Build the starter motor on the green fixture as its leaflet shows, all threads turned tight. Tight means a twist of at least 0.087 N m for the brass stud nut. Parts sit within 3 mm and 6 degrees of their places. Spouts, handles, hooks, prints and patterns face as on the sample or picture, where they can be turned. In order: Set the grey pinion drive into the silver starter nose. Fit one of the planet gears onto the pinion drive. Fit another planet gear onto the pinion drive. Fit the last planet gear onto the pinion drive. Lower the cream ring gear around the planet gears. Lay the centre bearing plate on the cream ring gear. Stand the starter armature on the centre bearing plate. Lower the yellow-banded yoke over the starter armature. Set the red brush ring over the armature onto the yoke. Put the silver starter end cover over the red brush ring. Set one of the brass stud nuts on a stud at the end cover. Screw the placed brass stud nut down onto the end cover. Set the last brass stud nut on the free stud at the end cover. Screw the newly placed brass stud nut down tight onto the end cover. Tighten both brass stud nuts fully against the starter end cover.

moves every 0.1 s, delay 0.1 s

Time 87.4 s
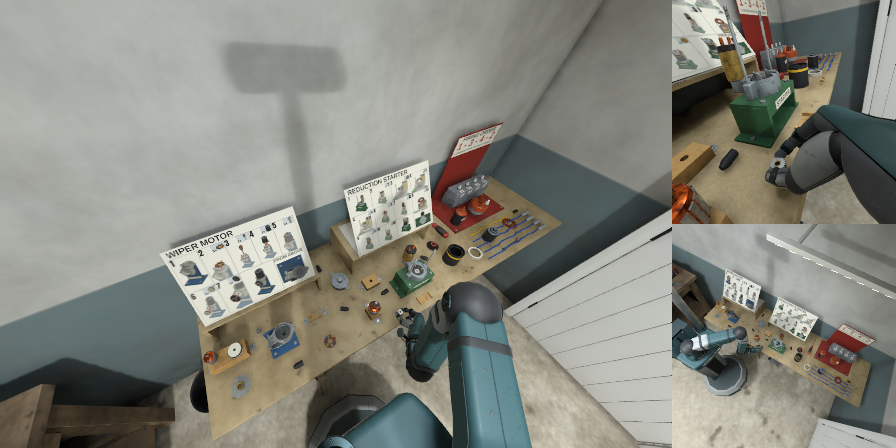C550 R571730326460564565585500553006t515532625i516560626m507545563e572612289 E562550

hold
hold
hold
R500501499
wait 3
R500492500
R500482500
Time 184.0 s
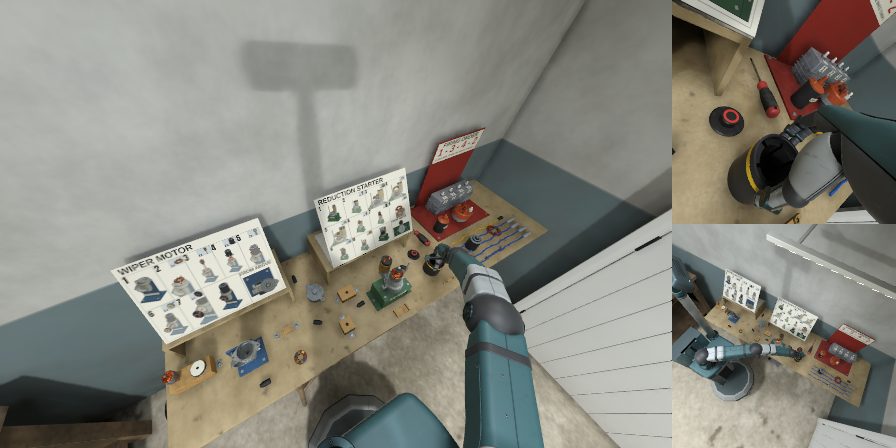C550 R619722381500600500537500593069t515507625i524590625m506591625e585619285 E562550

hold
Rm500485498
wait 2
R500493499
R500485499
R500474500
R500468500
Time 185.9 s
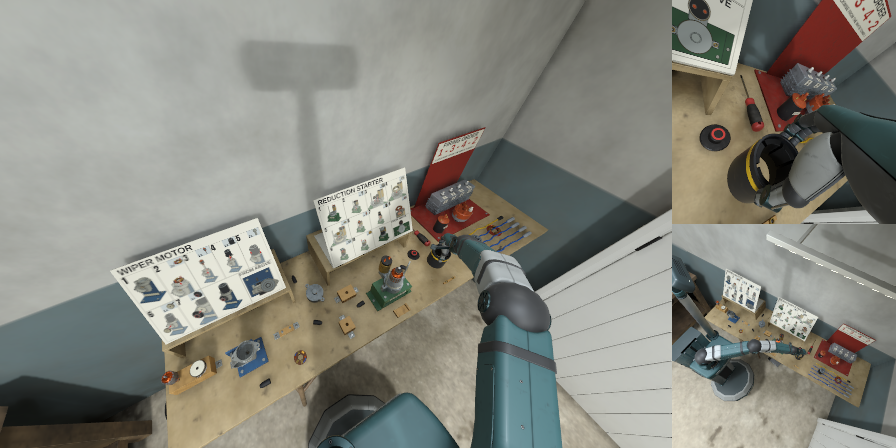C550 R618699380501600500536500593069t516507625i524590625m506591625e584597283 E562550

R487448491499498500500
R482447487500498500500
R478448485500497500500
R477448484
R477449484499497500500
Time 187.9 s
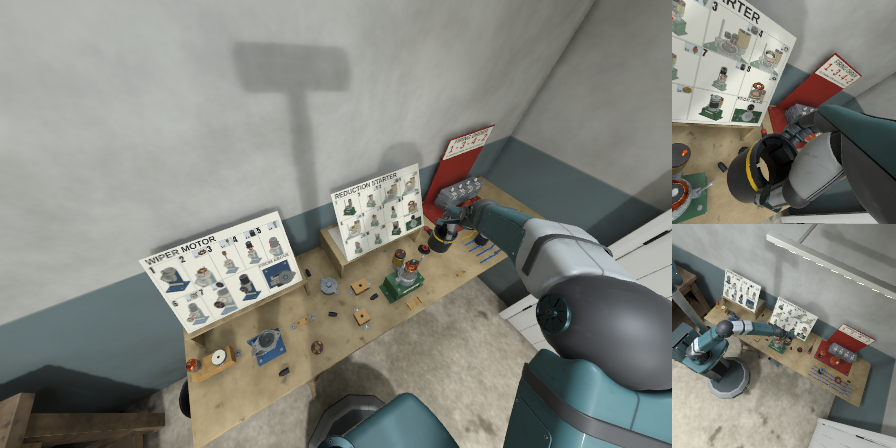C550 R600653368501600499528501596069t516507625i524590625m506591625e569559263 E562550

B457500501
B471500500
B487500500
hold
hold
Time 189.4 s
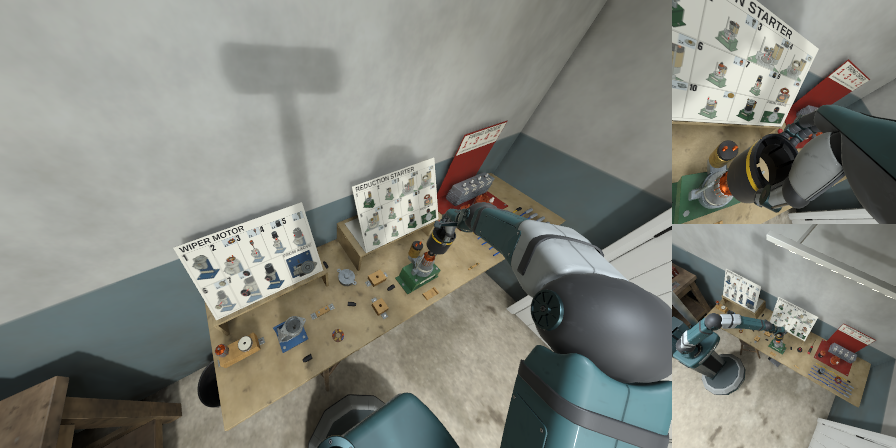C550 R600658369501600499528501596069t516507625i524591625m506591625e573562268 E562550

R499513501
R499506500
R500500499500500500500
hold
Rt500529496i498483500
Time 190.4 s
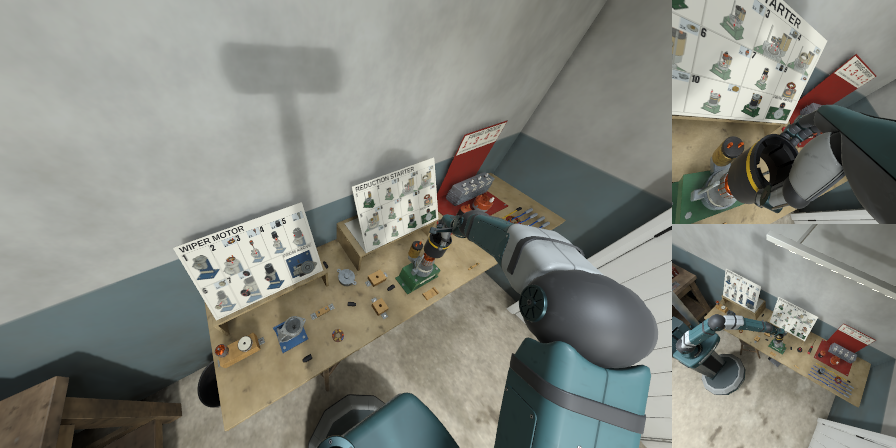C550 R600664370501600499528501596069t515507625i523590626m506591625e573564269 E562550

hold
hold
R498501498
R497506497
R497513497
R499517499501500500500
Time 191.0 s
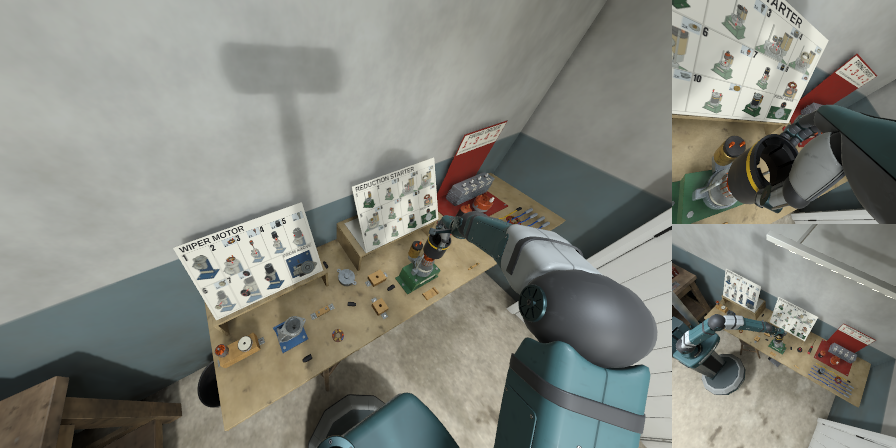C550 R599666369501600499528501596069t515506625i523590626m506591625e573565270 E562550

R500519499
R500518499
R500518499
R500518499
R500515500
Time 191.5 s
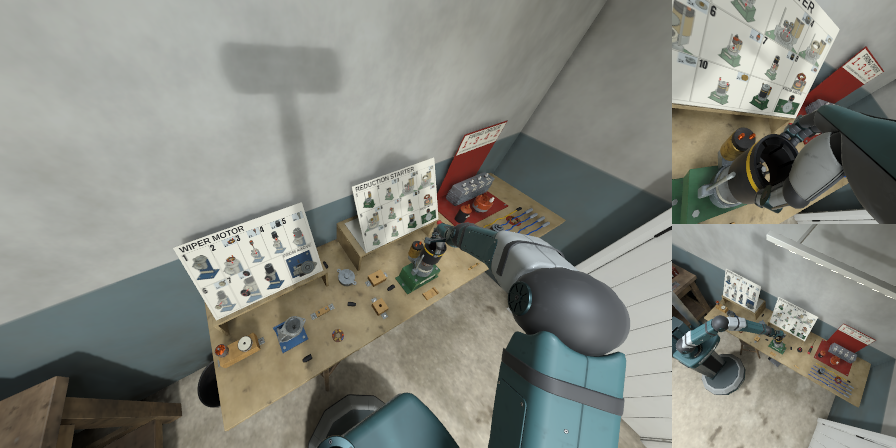C550 R599677369501600499528500596069t515506625i523590626m506591625e574571274 E562550

R500511500
R500507499
R500505499
R500503499
R500503499
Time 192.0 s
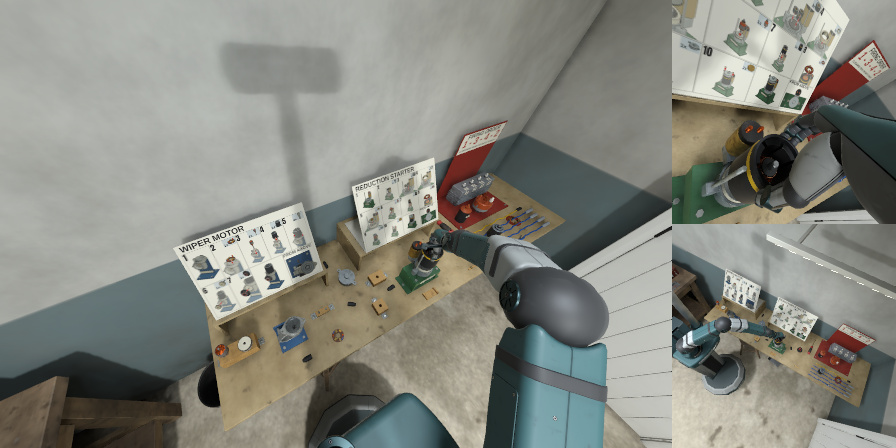C550 R599683369501600499528500596069t515506625i523590626m506591625e575574276 E562550

R500504499
R500504499
hold
hold
Rt502530496
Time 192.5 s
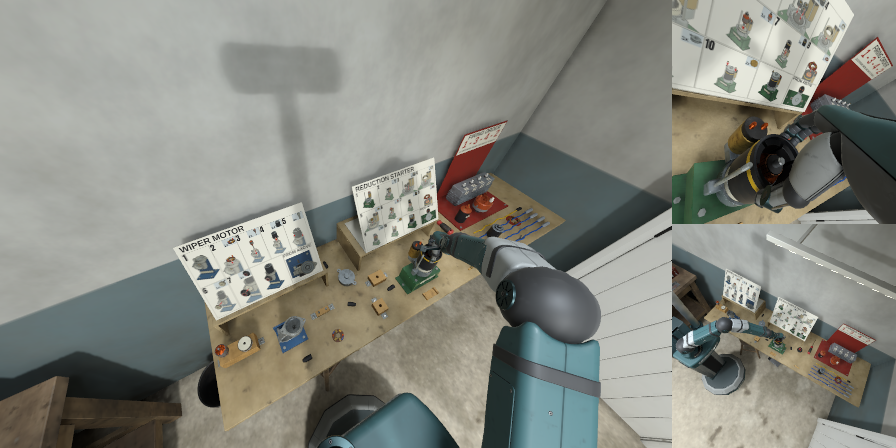C550 R599686369501600499528500596069t515506625i523590626m506591625e575575276 E562550

hold
hold
R500500500
R500502500
R500503499
R501503499
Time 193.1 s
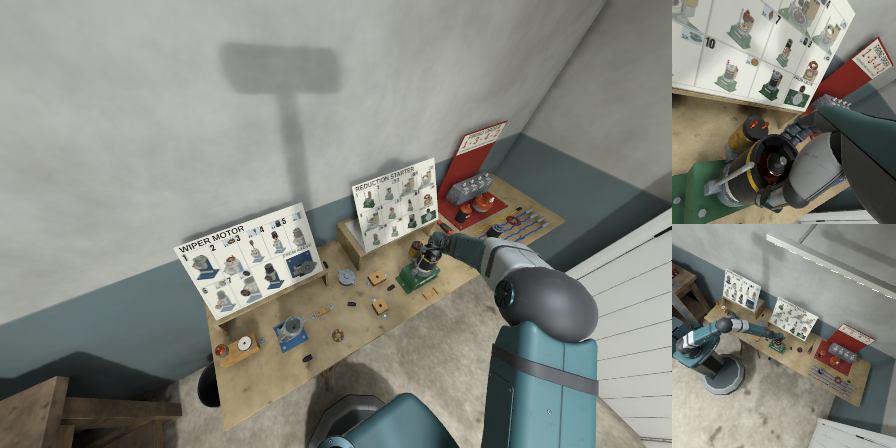C550 R599687369501600499528500596069t515507625i523590626m506591625e575576277 E562550

R501503499
R500503499
R500503499
R500504500
R500504500
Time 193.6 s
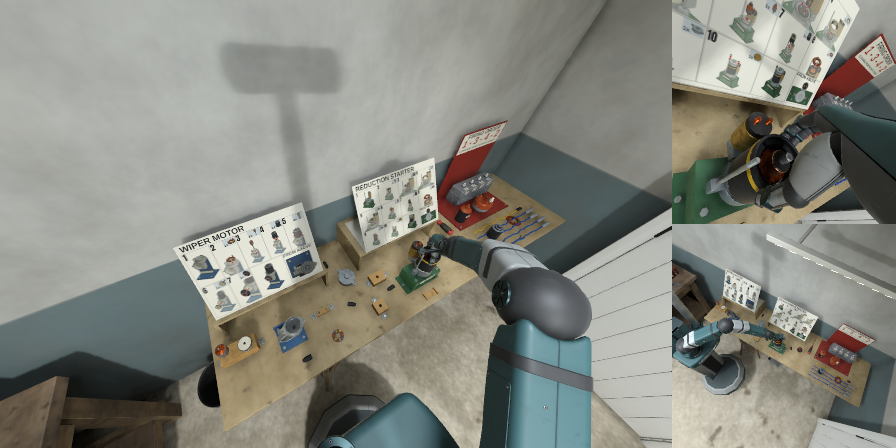C550 R599690369501600499528500596069t515507625i523590626m506591625e576578278 E562550

R500504500
R500503500
R500502499
R500500499
hold
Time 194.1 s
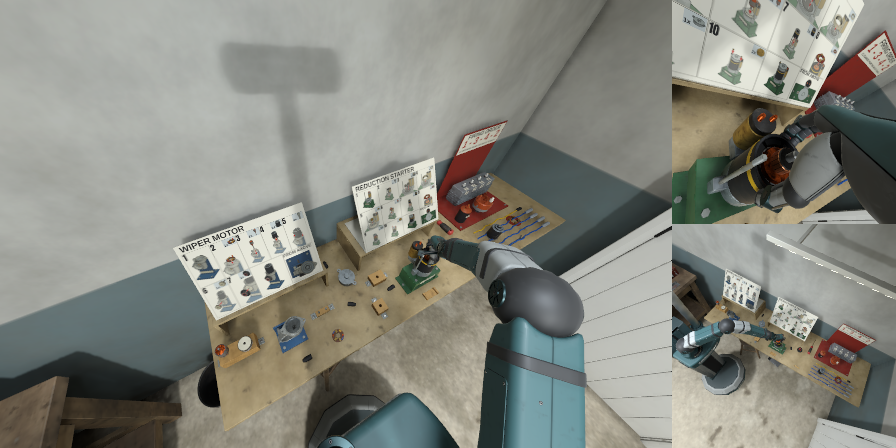C550 R599693369501600499528500596069t515506625i523590626m506591625e576580279 E562550

hold
R500501499t501515499i499492500m500492499
R500500499t500499500i500499500m500499500
Rt500498500i500502500m500502500
Rt500496500i500504500m500504500
Rt500492500i500507500m500507500
Rt500493500
Rt500497500i500501500m500501500
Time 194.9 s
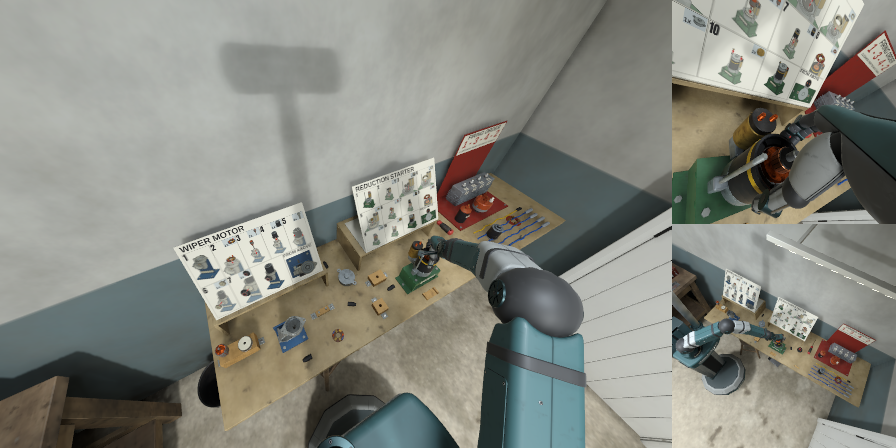C550 R599693369501600499528500596086t515497624i524598625m506598625e576580279 E562550

Ri500498500m500498500
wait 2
R500496500
R500489500
R500481500
R500478499
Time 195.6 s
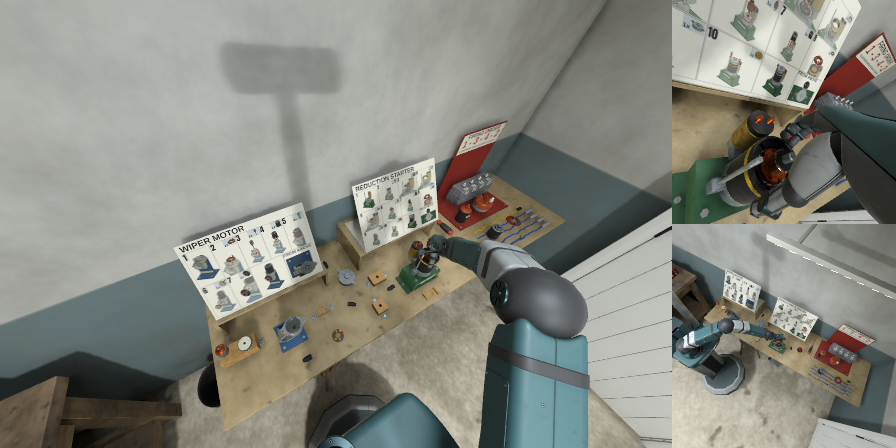C550 R599689369501600500528500596083t515498625i524596625m506596625e575578278 E562550

R500476499
R500476500
R500476500
R500476500
R500476500
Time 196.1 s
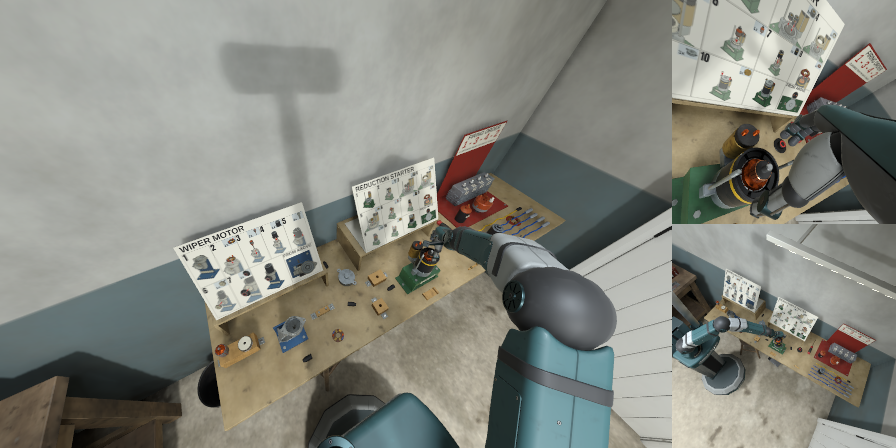C550 R599677369501600500528500596083t515498625i524596625m506596625e574570274 E562550

R500476500
R500476500
R501474500
R501475499
R501477499
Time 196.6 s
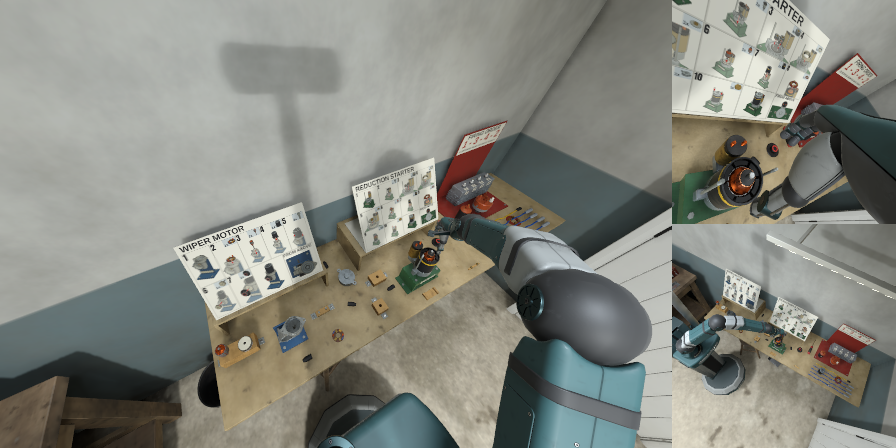C550 R600664369501600500528500596083t515498625i524596625m506596625e573564269 E562550

R500483499
R500492500
hold
hold
hold
hold
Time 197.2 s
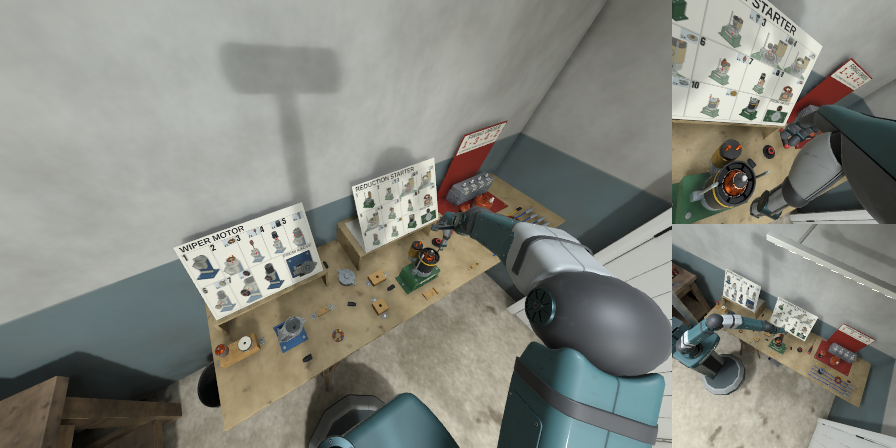C550 R600660369501600499528500596083t515498625i524596625m506596625e573562268 E562550

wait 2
R495502498t500504500i500495500m500495500
R487504494500499500500
R478506490500497500500t500504500i500495500m500495500
R470507486500496500500t500501500i501500500m501500500
R463510483500495501500t500506500i500497500m500497499
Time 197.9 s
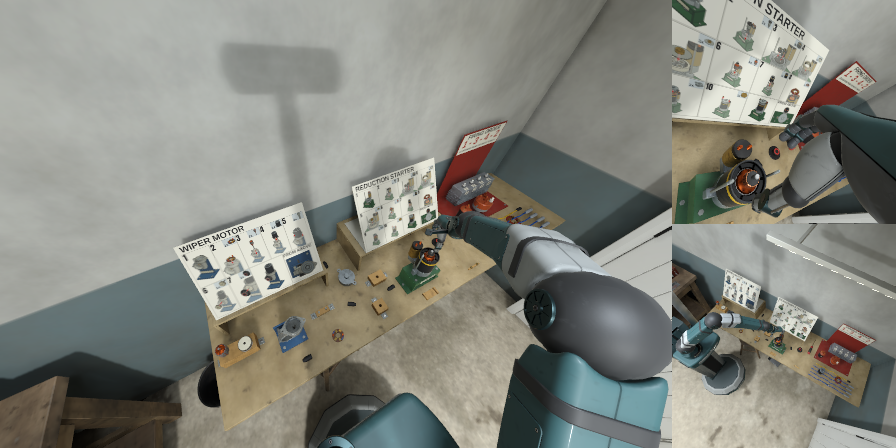C550 R592662365501600500524500597074t515502625i524591625m506591625e569560266 E562550

R458511482500494501500t500502500i500499500m500499500
R460510482500494501500t500506500i500496500m500496500
R465508484500495500500t500499500i500499500m500500501
R473507488499496501500i500501500
R481505492499497500500i500501500m500501500
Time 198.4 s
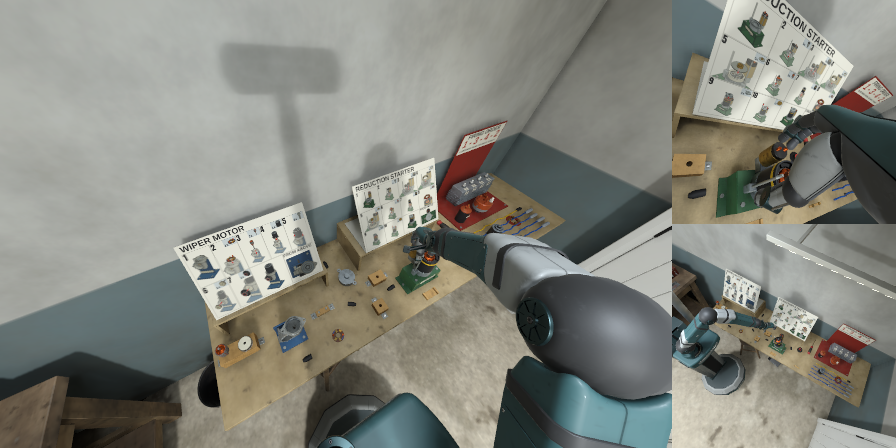C550 R573667357500600500515500599069t515505625i524588625m506589626e563555263 E562550

R489503496i500501500
hold
R499500500500500500500
hold
hold
B503500500
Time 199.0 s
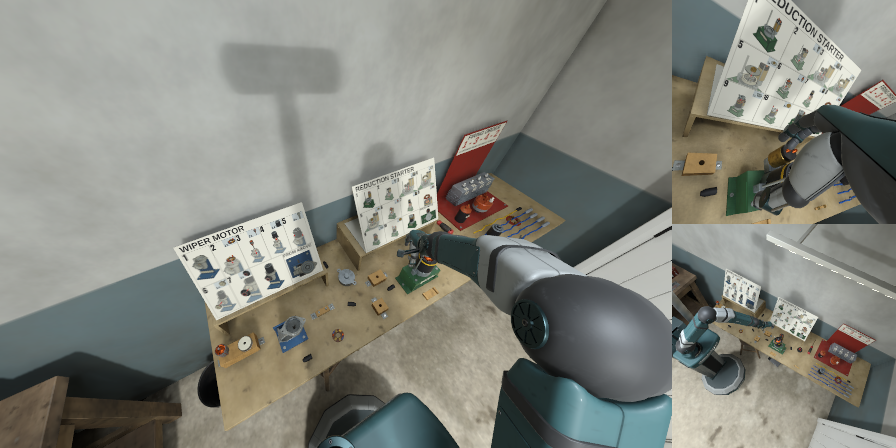C550 R571668356500600500514500599070t515504625i524589625m506589625e562555263 E562550

B508500500
B514500500
B520500500
B526500500
B531500500
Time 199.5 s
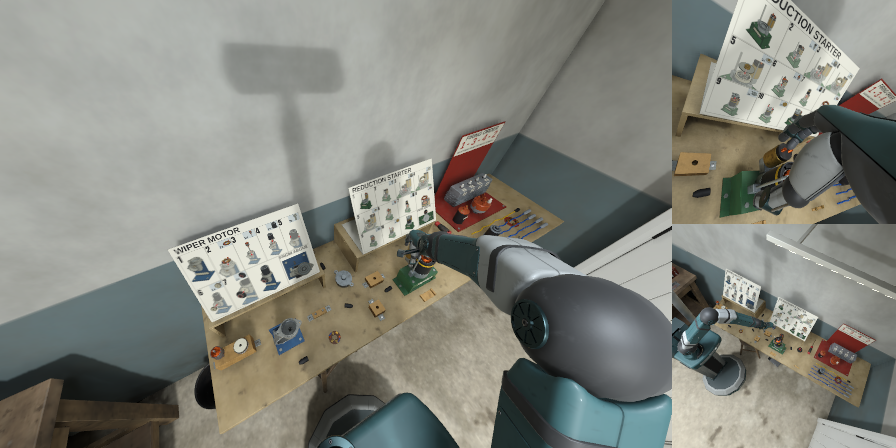C550 R571668356500600500514500599070t515504625i524589625m506589625e563555264 E562550

B536500500
B542500500
B547500500
B552500500
B556500500
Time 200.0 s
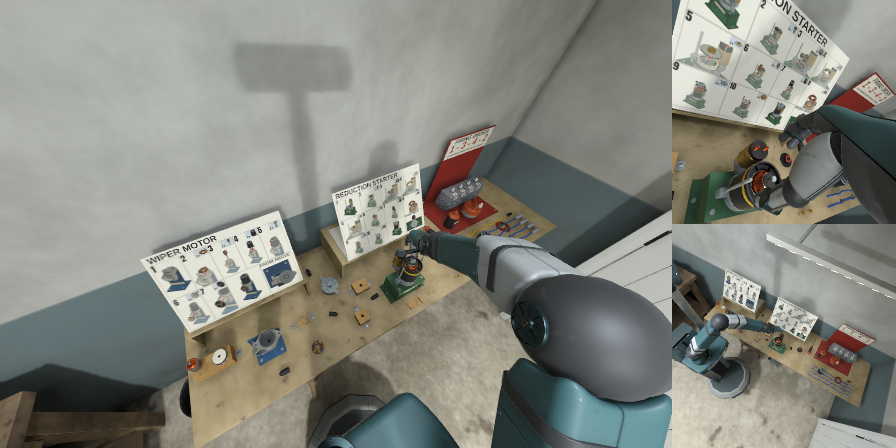C550 R571668356500600500514500599070t515504625i524589625m506589625e564555265 E562550

B560500500
B563500500
B567500500
B570500500
B572500500
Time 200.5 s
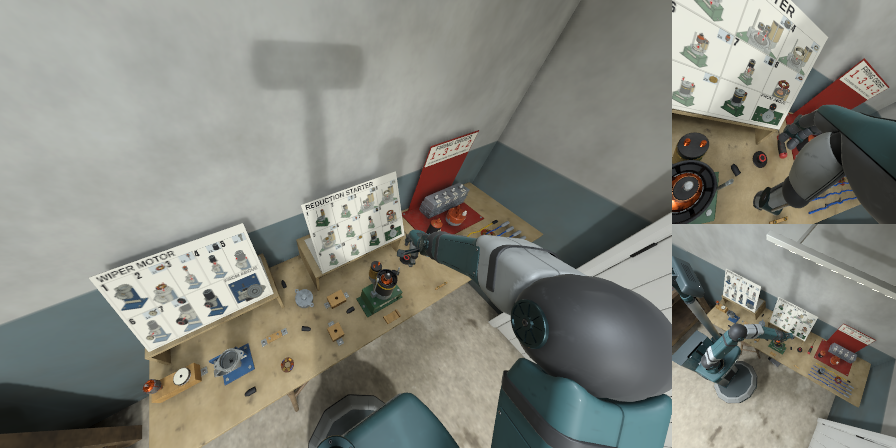C550 R571668356500600500514500599070t515504625i524589625m506589625e565555265 E562550

B574500500
B575500500
B577500500
B578500500
B579500500
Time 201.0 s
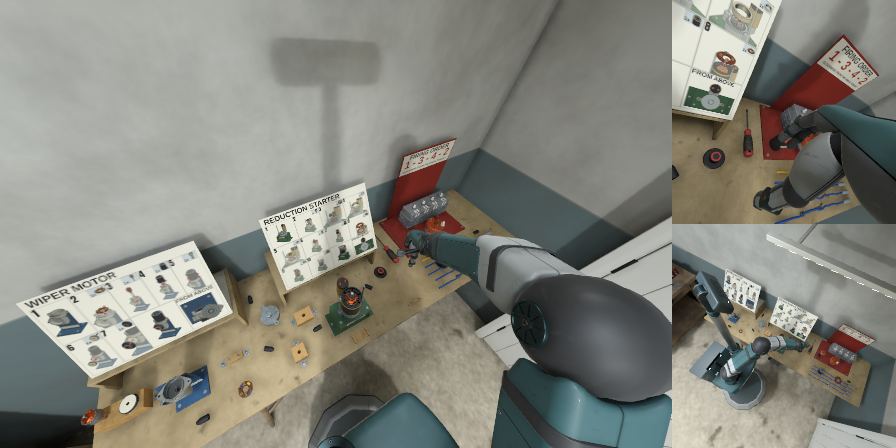C550 R571668356500600500514500599070t515504625i524589625m506589625e566555265 E562550

B577500499
B576500499
B575500500
B574500500
B573500500
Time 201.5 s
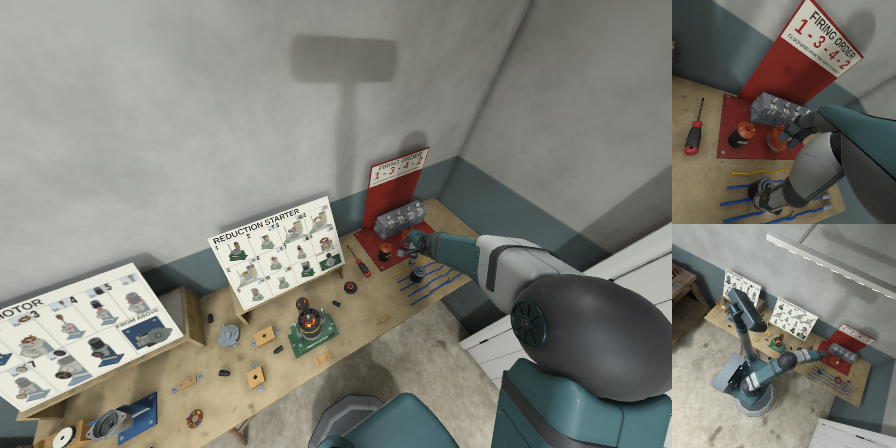C550 R571668356500600500514500599070t515504625i524589625m506589625e565555265 E562550

B570500500
B567500500
B563500500
B560500500
B556500500
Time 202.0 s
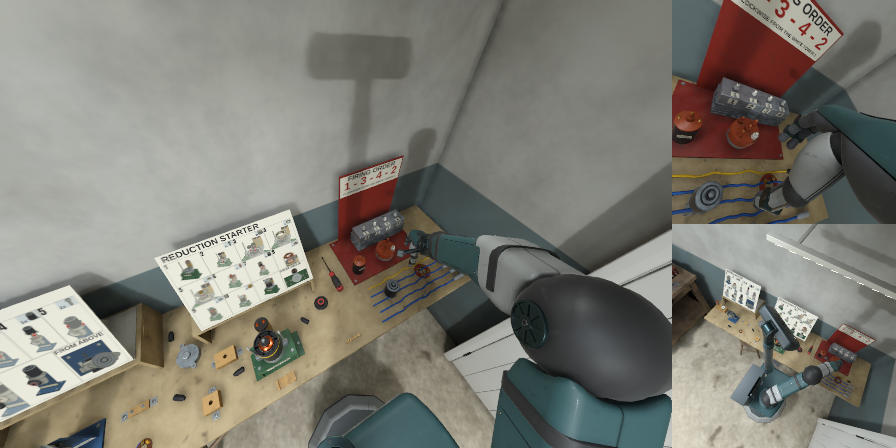C550 R571668356500600499514501599070t515504625i524589625m506589625e564555265 E562550

B551500500
B546500500
B541500500
B537500500
B532500500
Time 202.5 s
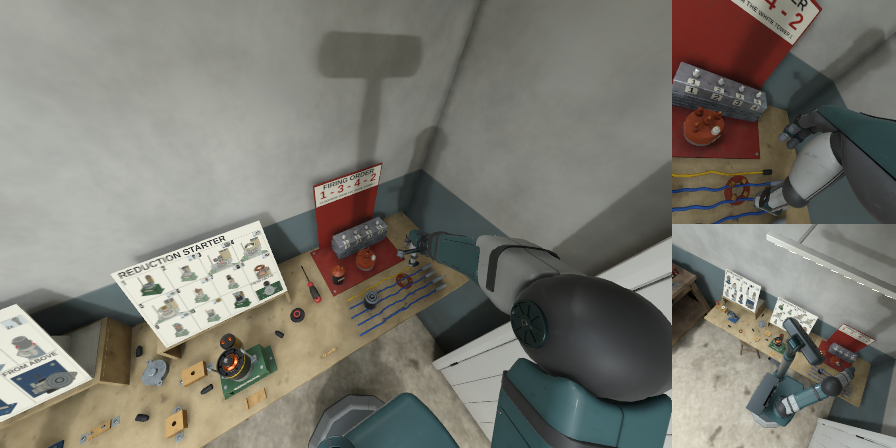C550 R571668356500600499514501599070t515504625i524589625m506589625e563555264 E562550

B526500500
B520500500
B514500500
B508500500
hold
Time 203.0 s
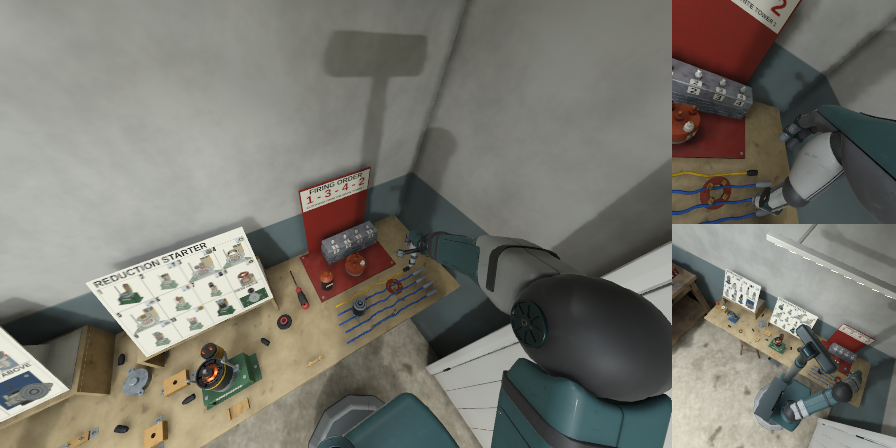C550 R571668356500600499514501599070t515504625i524589625m506589625e562555263 E562550

hold
hold
hold
hold
R500508500
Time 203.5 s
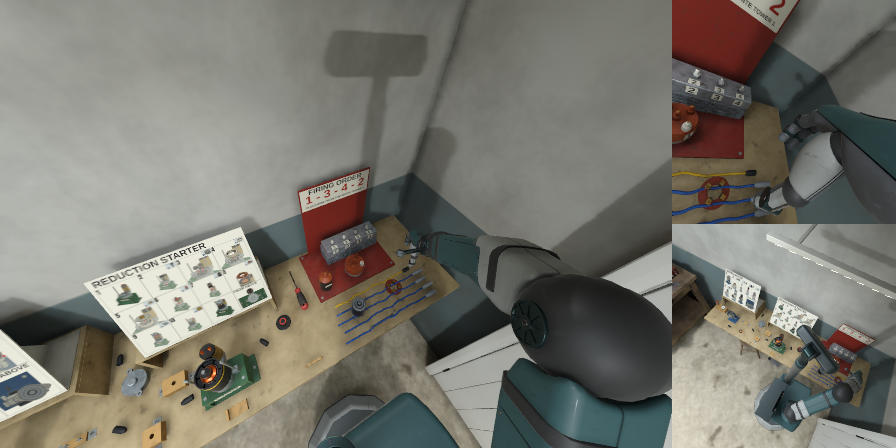C550 R571668356500600499514501599070t515504625i524589625m506589625e562555263 E562550

R500517501
R500530502
R501540503
R500548503
R500551503501500500500
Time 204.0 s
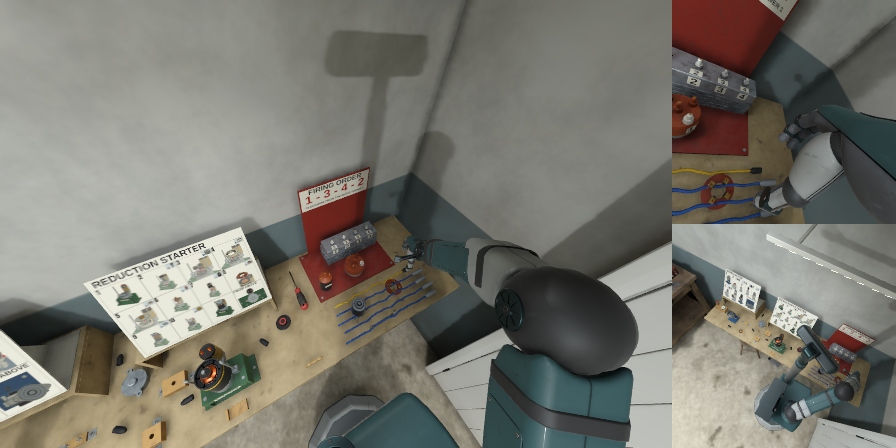C550 R571681357500600499514501599070t515504625i524589625m506589625e563564272 E562550

R500550502
R500547501
R500545500
R500543499
R500541499
